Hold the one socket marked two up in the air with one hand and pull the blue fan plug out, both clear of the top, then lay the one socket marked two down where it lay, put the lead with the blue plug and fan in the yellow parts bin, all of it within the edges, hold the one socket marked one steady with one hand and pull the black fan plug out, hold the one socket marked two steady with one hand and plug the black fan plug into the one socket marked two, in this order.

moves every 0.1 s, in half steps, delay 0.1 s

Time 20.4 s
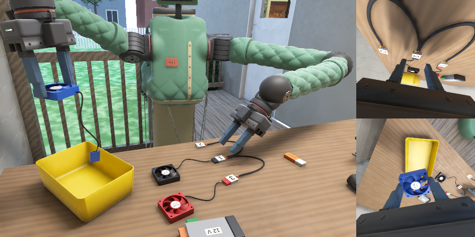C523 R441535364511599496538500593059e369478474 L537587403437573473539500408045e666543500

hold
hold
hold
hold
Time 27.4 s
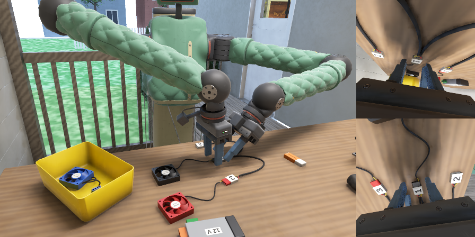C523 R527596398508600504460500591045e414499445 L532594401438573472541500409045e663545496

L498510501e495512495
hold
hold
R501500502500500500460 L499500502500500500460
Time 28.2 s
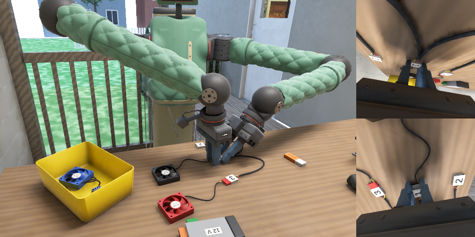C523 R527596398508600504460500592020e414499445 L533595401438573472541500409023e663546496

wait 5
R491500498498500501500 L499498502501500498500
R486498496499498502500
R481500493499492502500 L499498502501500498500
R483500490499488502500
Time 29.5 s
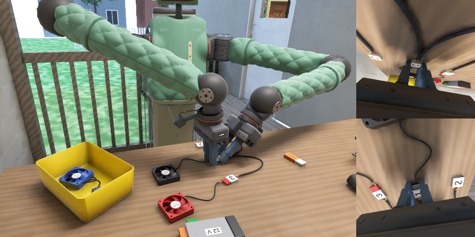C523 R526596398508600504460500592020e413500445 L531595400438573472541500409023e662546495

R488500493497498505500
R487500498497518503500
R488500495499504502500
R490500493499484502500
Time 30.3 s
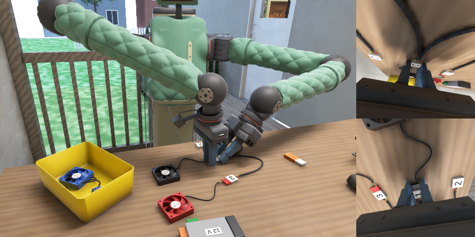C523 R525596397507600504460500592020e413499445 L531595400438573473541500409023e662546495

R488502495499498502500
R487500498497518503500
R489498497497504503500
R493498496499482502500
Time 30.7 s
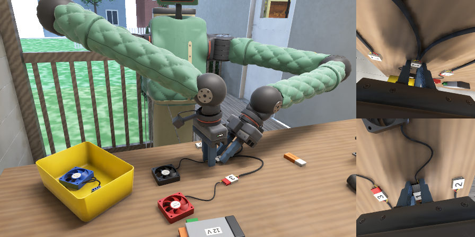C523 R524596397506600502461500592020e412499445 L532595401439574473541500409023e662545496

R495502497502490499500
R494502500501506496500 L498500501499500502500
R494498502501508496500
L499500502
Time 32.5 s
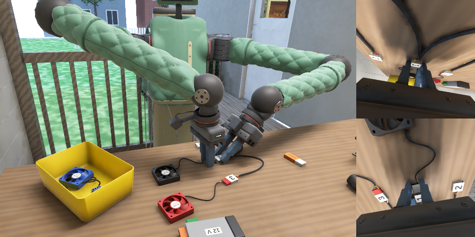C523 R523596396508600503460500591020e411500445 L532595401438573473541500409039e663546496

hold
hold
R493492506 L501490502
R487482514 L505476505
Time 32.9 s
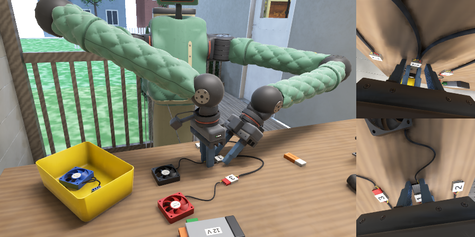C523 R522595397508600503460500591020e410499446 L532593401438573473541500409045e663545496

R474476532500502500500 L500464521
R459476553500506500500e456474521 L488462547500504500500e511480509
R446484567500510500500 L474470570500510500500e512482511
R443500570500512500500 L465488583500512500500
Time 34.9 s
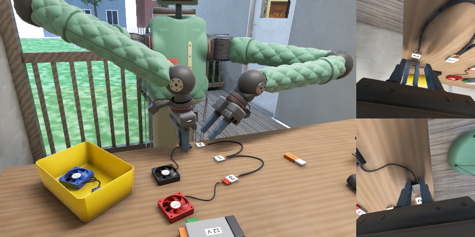C523 R507595416508600503468500595020e393493454 L524588422436573478532500405045e666542500

R502498501499498498500 L476528495500498500500
R503498503 L480528495
R503498503500498500500 L487526499
L496518501
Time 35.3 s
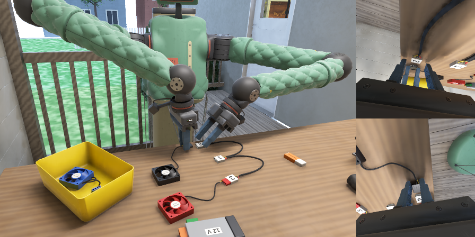C523 R508594416508600503466500594020e393493453 L519594421436573478533500406045e663544496

R501500502 L499510502
R501500502
hold
L498500501500500500460
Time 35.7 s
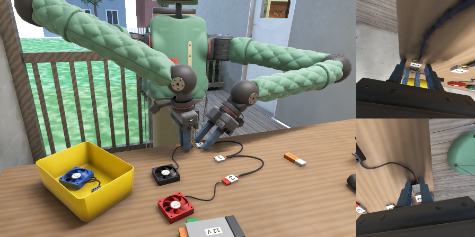C523 R508594416508600503466500594020e393493453 L519595421436573477533500406045e663545496

L500500500500500500460
L499500502500500500460
L499500502500500500477
L499498502
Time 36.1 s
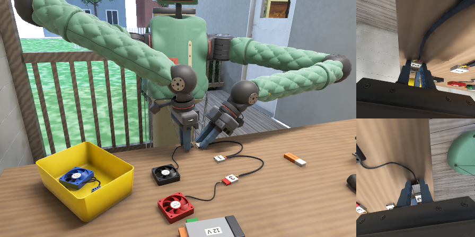C523 R508594416508600503466500594020e393493453 L519595421436573477533500406023e663545496

L499494502
L500490500
hold
L499498502
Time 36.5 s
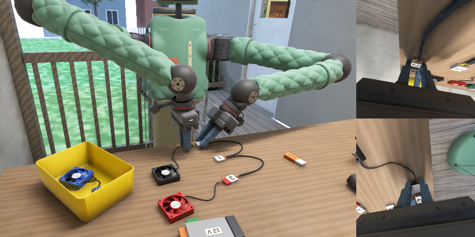C523 R508594416508600503466500594020e393493453 L520594421436573478533500406023e663545496

L499500502
hold
R501500502
R508502506
R515504510
R515502508
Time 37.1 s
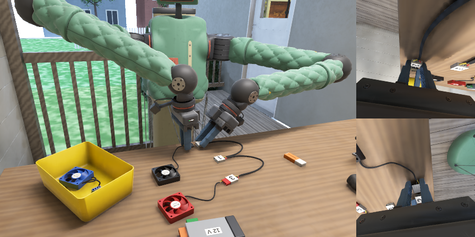C523 R510595417508600503466500594020e395493453 L519594421436573477533500406023e663545496

R510500505
R505500505
R505500505
R505500505 L496500501
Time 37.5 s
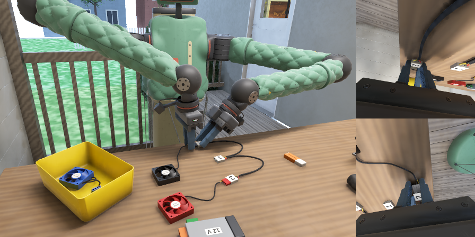C523 R512595418508600503466500594020e396493452 L519594421436573478533500406023e663545496

R505500505
hold
hold
R503498503
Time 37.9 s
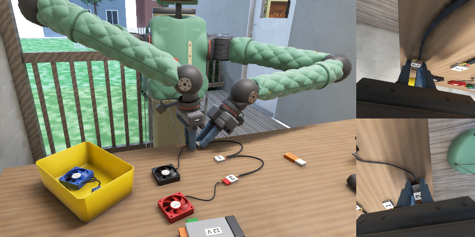C523 R512595418508600503467500594020e397493452 L519594421436574478533500406023e663544496

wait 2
R505500505501500498500 L494500500499500502500
R507500504501498496500 L489500499
R510500505501492496500 L489500497499500502500
R512498507501490496500 L487500498
R513498509501506498500
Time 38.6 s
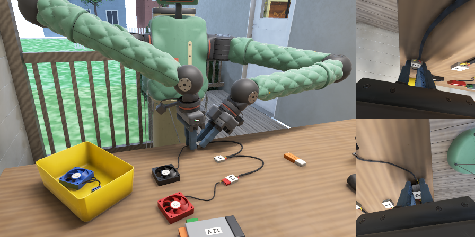C523 R513595418508600503464500593020e397494452 L519594420436573478533500406023e662545496

R512498511501518498500 L487500499497500505500
R511498509501502496500 L487500499497500505500
R512500505501482496500
R512500507501496496500e505506496
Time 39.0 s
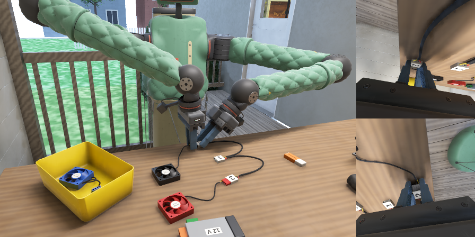C523 R513595418508600503466500594020e397493451 L519594421436573477534500406023e663545496

R512498511501516496500e506496500
R511496509501502496500e503506497
R512498505503482495500e502516493
R512500507503496495500e505512495
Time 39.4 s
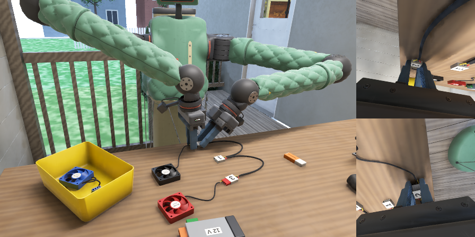C523 R514595418508600503466500594020e398493452 L519594421436573477534500406023e663545496

R511500509501516496500 Le491504492
R511498509501502496500
R512498505501482496500
R512500507503496495500
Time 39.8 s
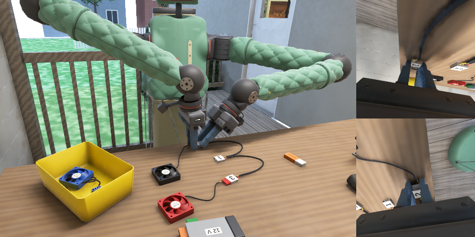C523 R514595418508600503464500593020e398492451 L519594421436573477534500406023e663544496

R511498509501518496500
R511498509501504496500
R512498505501482496500
R510498507503496495500
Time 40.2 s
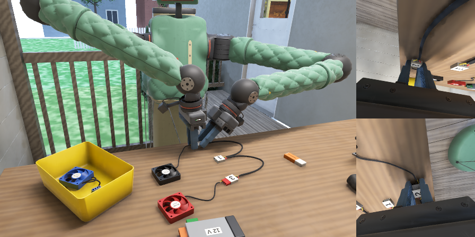C523 R514595419508600503466500594020e399492451 L519594421436573477534500406023e663544496

R509498510501516496500
R511498509501502496500
R512498505503482495500
R512500507503496495500
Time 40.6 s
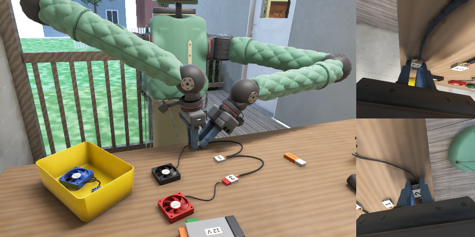C523 R515595419508600503466500594020e399493451 L519594421436573477534500406023e663544496

R509498510501516496500
R511496509501502496500
R512498505501482496500
R512500505501490496500
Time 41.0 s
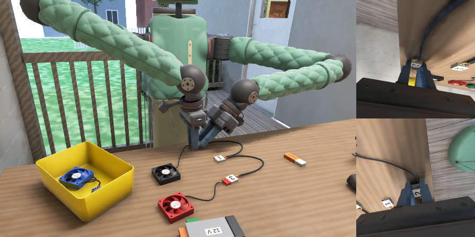C523 R515595419508600503466500594020e399493451 L519594421436573477534500406023e663544496

R510498507501504498500
R506496507501506498500 L490498501499502502500
R499498504501502498500 L497498503498500501500
R497500503500502500500 L499500502500500500500
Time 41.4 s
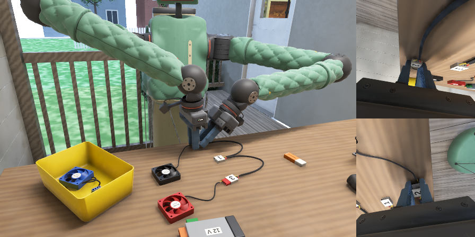C523 R515595419508600503466500594020e399493451 L519594421436573477533500406023e663544496

R494500502 L503500503
L505500503499500498500
L505500503
hold
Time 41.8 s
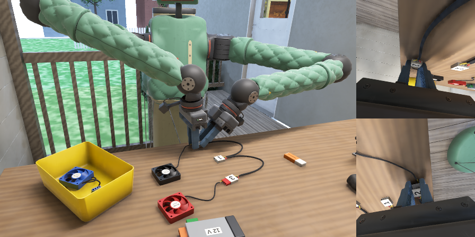C523 R515595419508600503467500594020e398493451 L519594421436573477533500406023e663544496

hold
R496504499 L501504502
R496508499500500500525 L498508501500498500522
L498506501
hold
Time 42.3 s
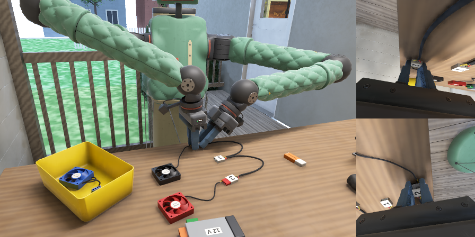C523 R515596419509600503466500594020e398494451 L519595421436573477534500406026e663545496

hold
R499498502
R498490501 L501490502
R494476500 L503476503
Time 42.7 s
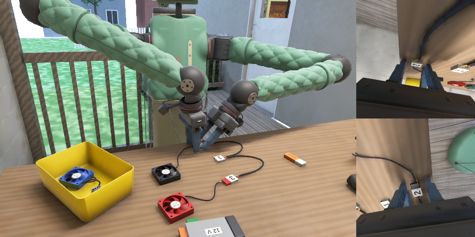C523 R514596419508600503467500594045e398493451 L519595421436573477534500406045e663545496

R487458498 L512458507
R480448495e484478517 L519448509e514474513
R473444493 L528444511e521470521
R469446492 L531446512
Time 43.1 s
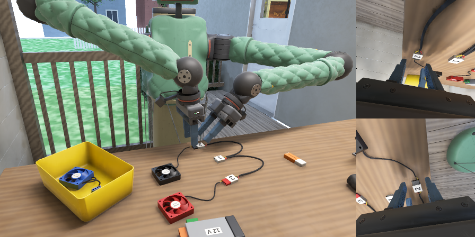C523 R511587418509600503467500594045e393488455 L522585422436573477534500406045e666539500

R475460493 L524460510
R484476494 L514478506
R491488498 L505488505
hold
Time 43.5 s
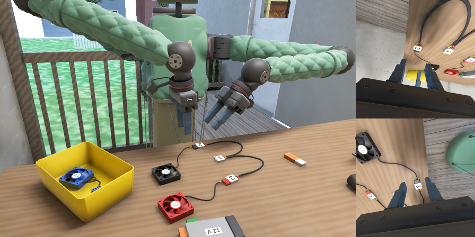C523 R506579416509600503467500594045e390485458 L527578423436573477534500406045e669537503

R499500502 L501498502
hold
hold
hold
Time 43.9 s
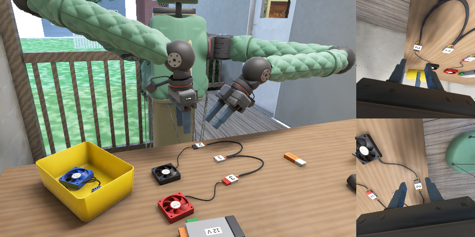C523 R506579416509600503467500594045e390485458 L527577424436573477534500406045e669537503

hold
hold
hold
hold
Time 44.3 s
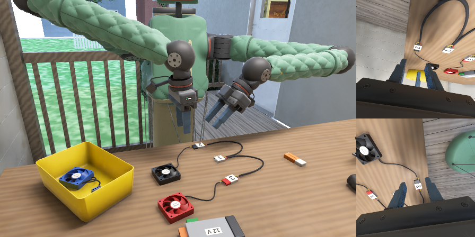C523 R506579416508600503467500594045e390485458 L527577423436573477534500406045e669537503

done
